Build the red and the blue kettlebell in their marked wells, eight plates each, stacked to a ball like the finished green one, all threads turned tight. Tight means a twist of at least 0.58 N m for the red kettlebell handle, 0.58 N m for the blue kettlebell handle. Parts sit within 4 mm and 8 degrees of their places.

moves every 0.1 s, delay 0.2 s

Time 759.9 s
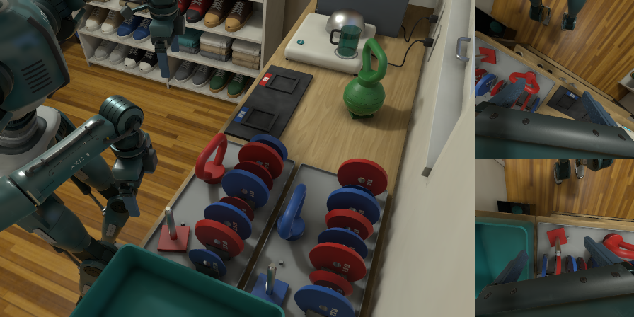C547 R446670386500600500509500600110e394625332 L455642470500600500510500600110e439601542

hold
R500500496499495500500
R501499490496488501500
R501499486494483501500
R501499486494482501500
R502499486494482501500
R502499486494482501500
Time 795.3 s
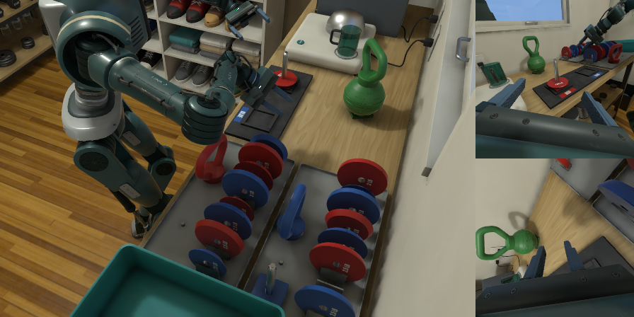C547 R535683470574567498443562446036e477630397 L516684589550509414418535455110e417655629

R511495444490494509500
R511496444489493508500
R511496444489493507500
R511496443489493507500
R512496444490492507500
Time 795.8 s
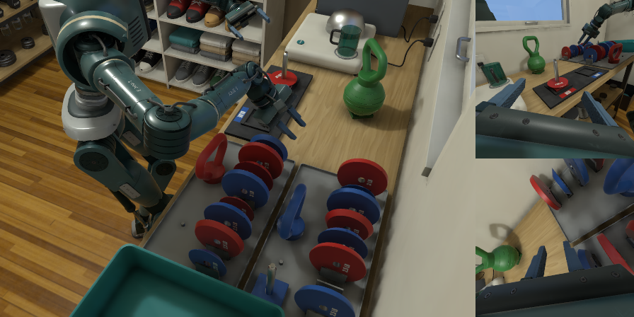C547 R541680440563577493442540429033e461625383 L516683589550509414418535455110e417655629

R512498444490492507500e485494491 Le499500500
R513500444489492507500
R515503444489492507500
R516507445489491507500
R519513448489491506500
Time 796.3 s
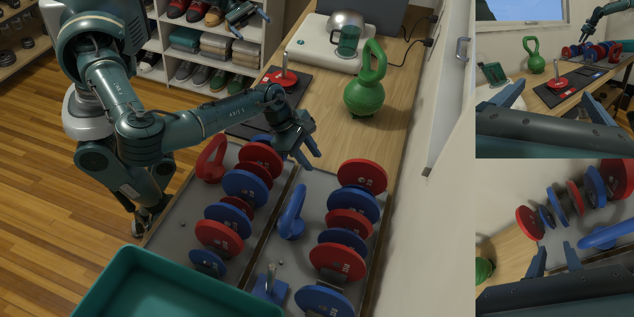C547 R547679411554583486449519416033e454623379 L516683589550509414418535455110e417655629

R519517455490491506500
R513513472493494504500
hold
R500500500
hold
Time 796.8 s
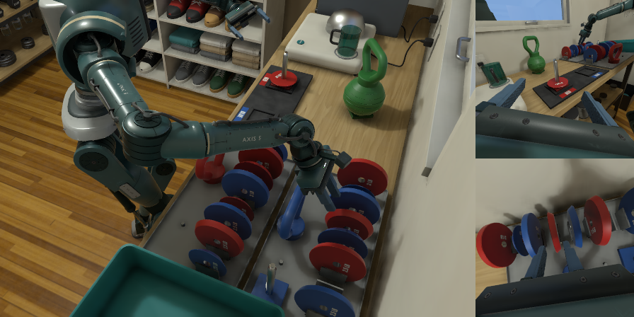C547 R556685389548585480460501408033e458624381 L516684589550509414418535455110e417655629

R501502500
R507511498499500500500
R514521496
R516526495499500500500
R515525494
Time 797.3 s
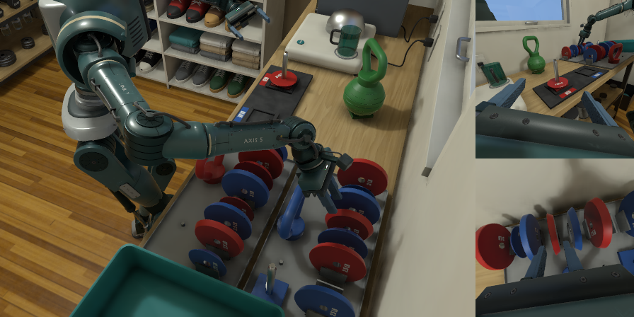C547 R557688388548585479460500408033e461625383 L516683589550509414418535455110e417655629

R511520495
R508514497
R505507498
hold
R500500500
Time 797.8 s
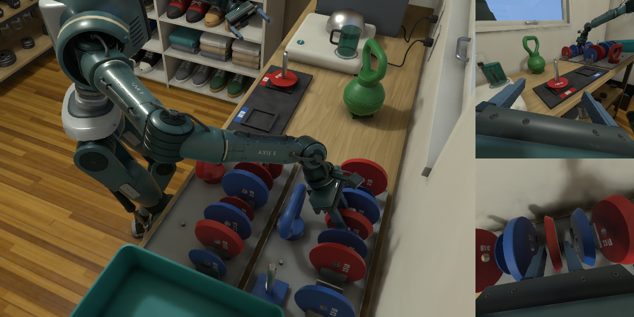C547 R564699386548585478460499408033e467629387 L516683589550509414418535455110e417655629

R499500500500500500467
hold
hold
hold
hold
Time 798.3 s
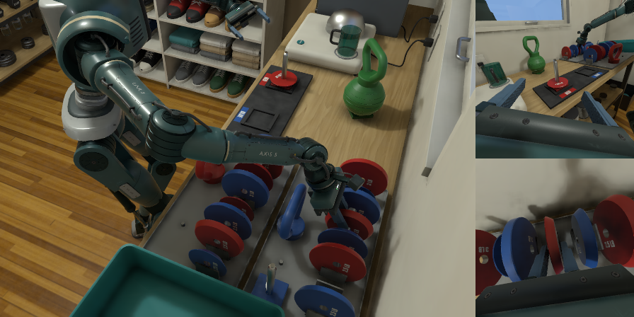C547 R564699386548585478460499408016e466629387 L516683589550509414418535455110e417655629

hold
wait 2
R500490500e500493499
R500478500
R502462500
R499451502500501498500
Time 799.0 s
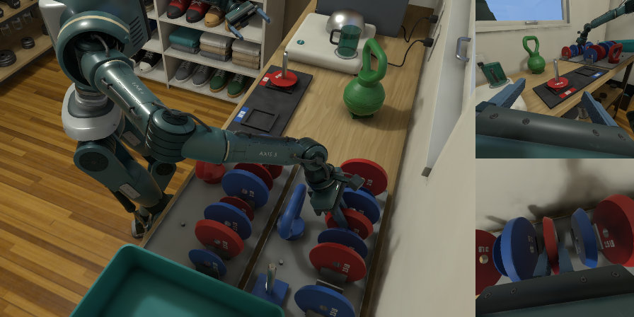C547 R564698386547586479460499408014e466627387 L516684589550509414418535455110e417655629

R495444505502504496500
R490443510505508495500
R486446520507510494500
R483451530509510493500
R482460541510509492500
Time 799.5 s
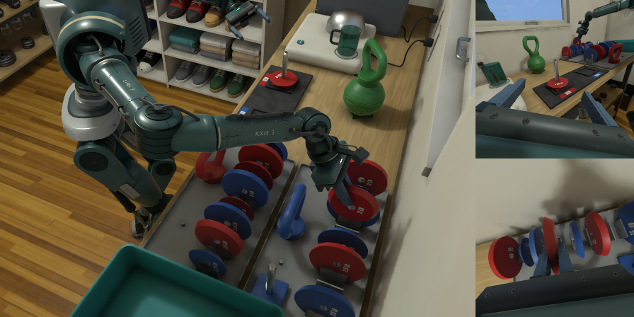C547 R561673388549585479453505412014e460621382 L516683589550509414418535456110e417655629

R482468547510508492500e492493496
R484476553510508492500
R485482556510507492500
R487488559511506492500
R490491559511506492500
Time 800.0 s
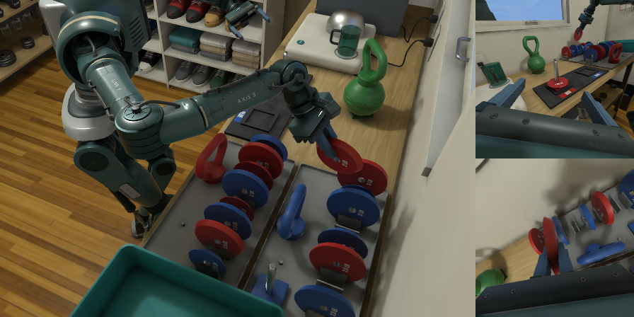C547 R552657411556582485441526424014e457618381 L516683589550509414418535455110e417655629

R492494559511506492500
R493497559511505491500e518495513
R493500559511504491500
R494500559511504491500
R495500559511504490500
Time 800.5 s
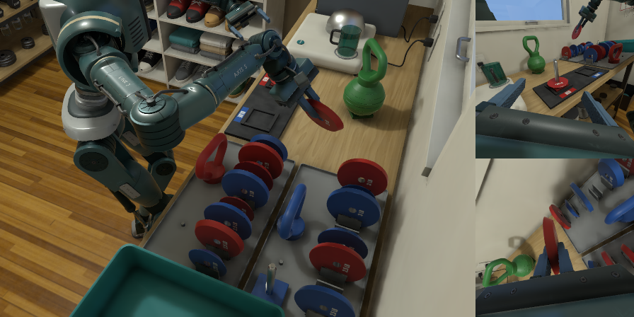C547 R547655442566575495439549437014e466617387 L516684589550509414418535455110e417655629

R495501558511504490500
R494501558511504490500
R493501558511504489500
R492502557511504489500e528507538
R492502557511503489500e526508541
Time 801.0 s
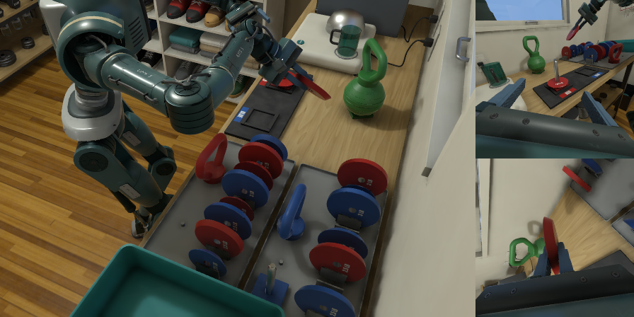C547 R545657473577563503445569454014e481620402 L516684589550509414418535455110e417655629

R493502557510503488500e525512545
R493503557510502487500e522516549 Le500499500
R493503557510502487500e518516551
R493506556510501487500
R493507556510500486500
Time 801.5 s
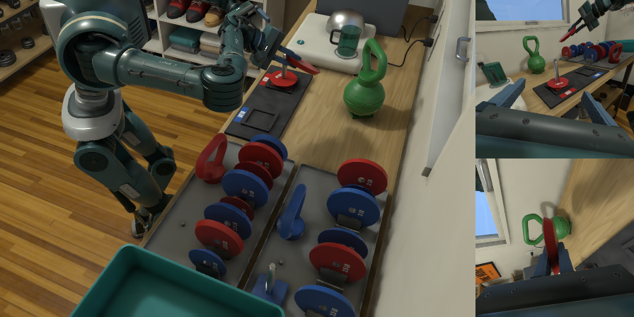C547 R541660503589545509459586471014e493627427 L516684589550509414418535455110e417655629

R493509555510500486500
R493514553510499486500e498525553
R494518551510498485500e494524549
R495525547510498485500e489528547
R496529540509498486500e485531542
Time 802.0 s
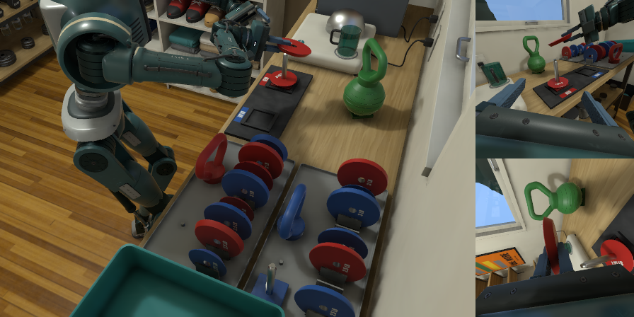C547 R538667533597522515480597489014e494639454 L516683589550509414418535455110e417655629

R497519524506498490500e489520526
hold
hold
hold
R500505500
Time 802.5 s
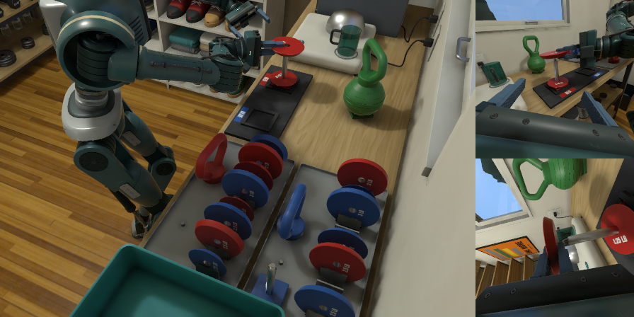C547 R536676547598505519495600499014e490648466 L516684589550509414418535455110e417655629

R499514501499500498500
R498520500
R498523499
R499528499
R500534499
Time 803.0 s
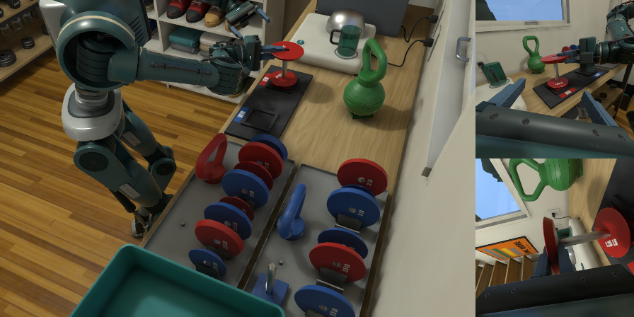C547 R536683547598504519496600499014e488652467 L516684589550509414418535455110e417655629

R500532499e489516509
R500527499e491512508
R500515499
hold
hold
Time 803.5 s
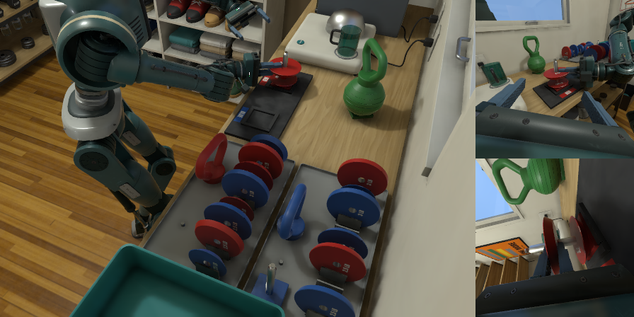C547 R536699547598505519496600498014e484660471 L516684589550509414418535455110e417655629

hold
R500498499500500499520
hold
hold
hold
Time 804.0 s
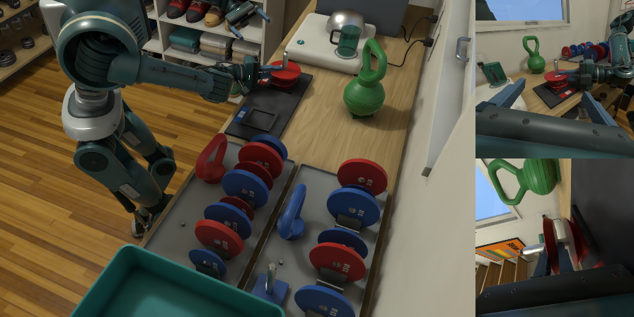C547 R536700547598505519495600498021e484660471 L516684589550509414418535455110e417655629

R498499500
R491499498
R481499497
R469500495
R462500493500500500500
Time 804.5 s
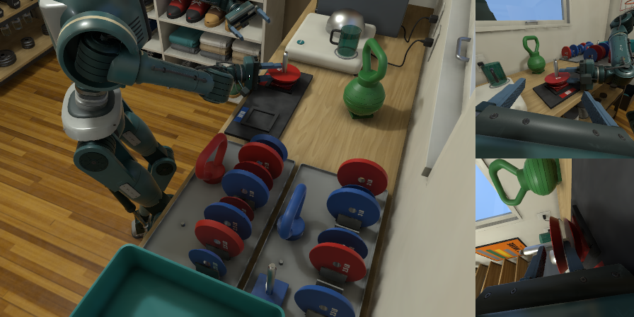C547 R535700546598505519496600498035e484661470 L516684589550509414418535455110e417655629

R464500488497501506500e503500490
R471500481493501513500e508493484
R481495470490501516500e514487471
R487489459490501516500e516483461
R493485452491500516500e515479453
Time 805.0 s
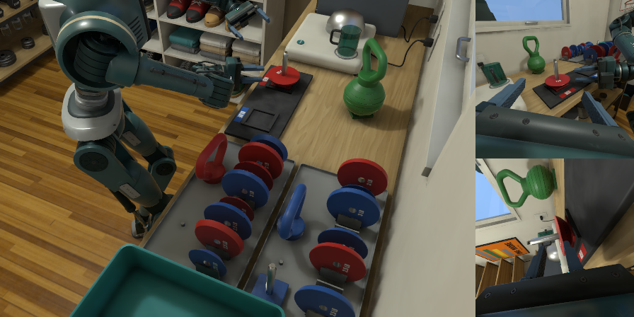C547 R518699540597517518484598492034e486659462 L516683589550509414418535455110e417655629

R496484450491500516500e512477450
R499484448492499515500e508475447
R500485448492498514500e504472444
R501485447492498514500
R501486448492497515500
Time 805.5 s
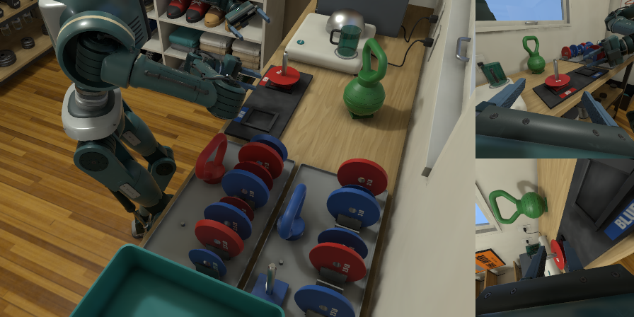C547 R515691514588545514459588477034e492647435 L516684589550509414418535455110e417655629

R500487447493496515500
R500488447493496514500
R499489447493495513500e471469445
R498490447492495512500
R497491446492495511500
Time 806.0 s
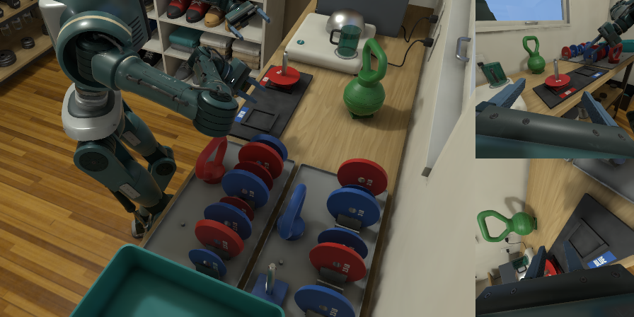C547 R515684486573567511440571462034e482631404 L516683589550509414418535455110e417655629

R495492446493494511500
R493493446493494510500
R492494446492494509500
R490496446491494508500
R488497446491493507500
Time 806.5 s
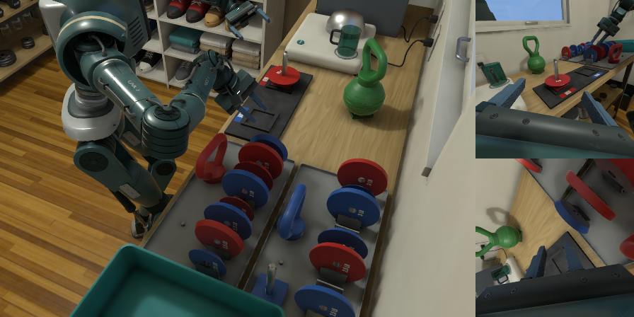C547 R513679458557581508433552447034e457624380 L516683589550509414418535455110e417655629

R485498446491493506500
R483498446491493505500
R481499447491493505500
R479499448490493504500
R476499450490492503500e446506499
